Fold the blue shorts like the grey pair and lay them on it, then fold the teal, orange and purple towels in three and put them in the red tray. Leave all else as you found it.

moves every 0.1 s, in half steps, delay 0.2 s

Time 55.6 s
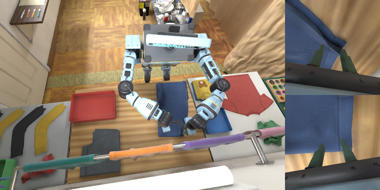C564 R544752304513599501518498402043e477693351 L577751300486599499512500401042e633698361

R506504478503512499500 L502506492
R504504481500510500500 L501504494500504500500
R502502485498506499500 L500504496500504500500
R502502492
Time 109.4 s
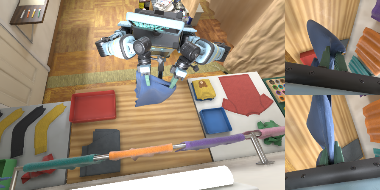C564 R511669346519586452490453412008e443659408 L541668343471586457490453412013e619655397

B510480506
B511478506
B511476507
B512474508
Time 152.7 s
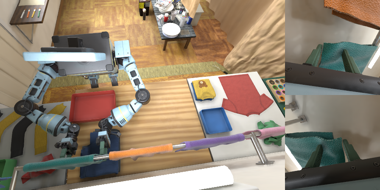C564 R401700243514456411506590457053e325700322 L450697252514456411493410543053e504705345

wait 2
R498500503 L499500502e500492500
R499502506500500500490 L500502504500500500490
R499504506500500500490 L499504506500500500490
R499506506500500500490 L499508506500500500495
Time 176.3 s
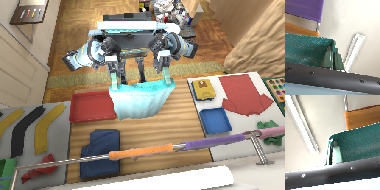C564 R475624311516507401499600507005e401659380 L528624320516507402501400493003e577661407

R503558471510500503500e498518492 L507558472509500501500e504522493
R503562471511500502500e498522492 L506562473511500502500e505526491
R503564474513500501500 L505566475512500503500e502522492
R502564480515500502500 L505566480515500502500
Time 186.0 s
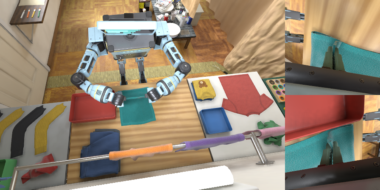C564 R460753361493591542486458589005e395703374 L517753370493590542514543411003e578704400

R500524493503500502500 L504524493504500500500
R499520495503500502500 L502518497
R499514497 L504514498503500499500
R498508499 L503508499
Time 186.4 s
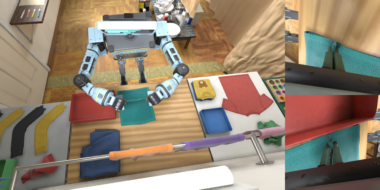C564 R460759359493589546486454588005e398706373 L517759368492589545514546412003e575708399

hold
hold
hold
hold
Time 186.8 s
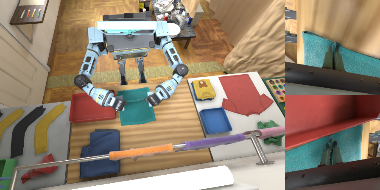C564 R460760359492588546486453587005e399707373 L517760368492588546514547413003e575709399

R499496502 L503496499
R499492502 L502490501
R498486503497500501500 L502484501498500499500
R497484505 L502482501497500498500
R496480507496500500500 L501478503496500500500
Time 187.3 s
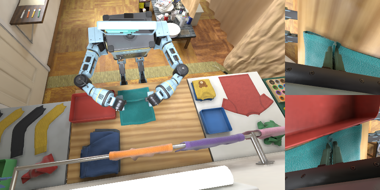C564 R461759359492588546486453587005e398707373 L517759368492588546514547413003e575709399

R498478508 L501474503496500500500
R497474510496500500500 L500472504496500500500e509478501
R497474512496500500500 L499470506496500500500e511468502
R497472514494500499500 L498466508494500499500e511460502
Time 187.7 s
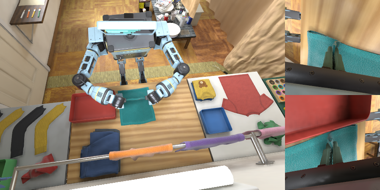C564 R460755360493590543485456589005e396705374 L517754368493590543514543411003e576707399

R497470517494500499500 L498464511492500498500e511462502
R496470519491500499500 L497466512492500498500
R497470521491500499500 L498466515492500498500
R495472525491500499500 L497464521492500498500
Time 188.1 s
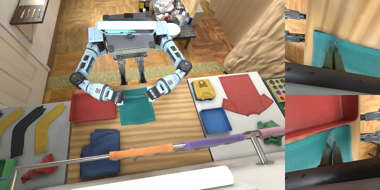C564 R460749364494592539485461591005e393702374 L516747370494592538514539409003e578699400

R496472528491500499500e481478505 L497466526491500499500
R495474529490500497500e477478508 L496466530489500498500
R495476532490500497500 L496468535489500498500
R494480534491500499500 L494472538491500499500
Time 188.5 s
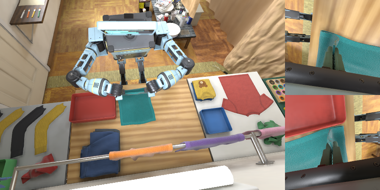C564 R459743369494595532485468593005e389699375 L516740375495595532515532407003e581695401

R493484535493500500500 L495480541494500499500
R493488535494500499500 L495486541494500499500
R492492537496500500500 L494490543494500499500
R492496542496500500500 L492494546
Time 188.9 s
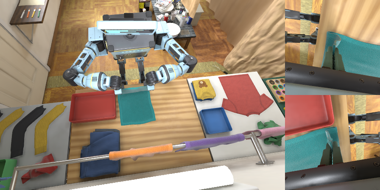C564 R458739376496597525485474595005e385696377 L514735383496597526515526405003e585691404

R492496546 L492498551497500498500
R493498549498500499500 L491500555e508488507
R493498549497500501500 L491498555497500501500
R492500542497500501500 L494498547
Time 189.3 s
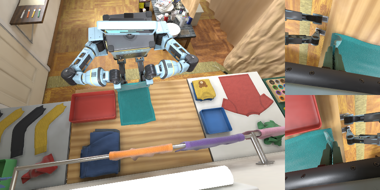C564 R456738385496597523484477596005e382695378 L513734393497597522515522404003e587691405

R495500532 L495500536500500500500
R497500517 L495500520
R499502502 L498500503
R502504485 L503502483
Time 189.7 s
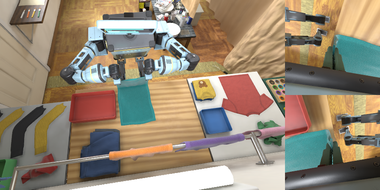C564 R455737394496598521485479596005e380695379 L511733402496598521515521404003e589689406

R504504470503500499500 L507504465503500499500
R505506459504500500500 L508506454504500500500
R505510455506500501500 L509508448506500501500
R508512454506500501500e513502494 L510510446506500501500
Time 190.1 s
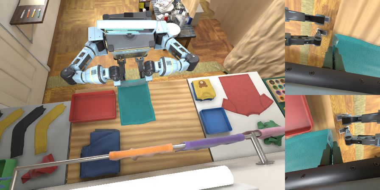C564 R455738390496597523485477596005e381695379 L512734398496597523515523404003e588690406

R507512456504500500500 L509510448504500500500
R506510462504500500500 L510512455504500500500
R504514465506500501500 L506514462506500501500e490502494
R505518468508500502500 L507522465508500502500e490506494
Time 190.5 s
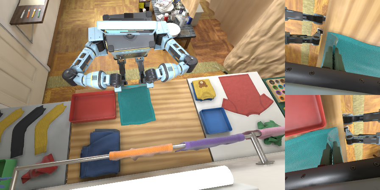C564 R457740380496596527485472595005e383697378 L514736387496596527515528405003e586692404

R504522470508500502500 L507526465508500502500e485514489
R503526474508500502500 L507532467509500501500
R503524474511500502500 L505532471509500501500
R502524476509500501500 L504532472509500501500
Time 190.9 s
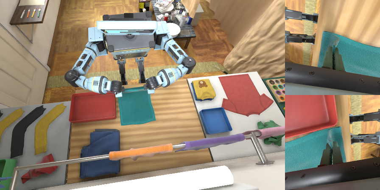C564 R458745373495594533485466593005e386699376 L515741379494594534515534407003e584694403

R503528479508500502500 L505534475508500502500
R501526482508500502500 L505534480508500502500
R502526485508500502500e513506498 L504532484506500501500
R503524488506500501500 L503530486504500500500
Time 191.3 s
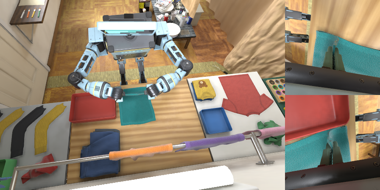C564 R459750369494592540486460590005e390703375 L516748373493592540514540410003e580699401

R502522489504500500500 L503528488504500500500
R500522493504500500500 L503526490506500501500
R500520493504500500500 L502522492504500500500
R501516494 L501520494503500499500
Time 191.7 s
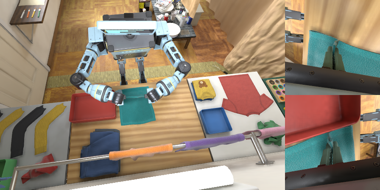C564 R459755366493590544486456589005e393705375 L516755371493590544514544411003e577703400

R500514496503500502500 L500518496503500499500
R499512497 L502514497
R499508497 L502510497502500501500
R499504497 L501506498
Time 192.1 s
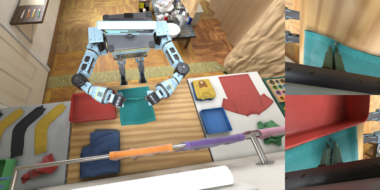C564 R459759365492588546486453587005e394707374 L516759369493589546514547413003e575705399

hold
hold
R499500502
hold
hold
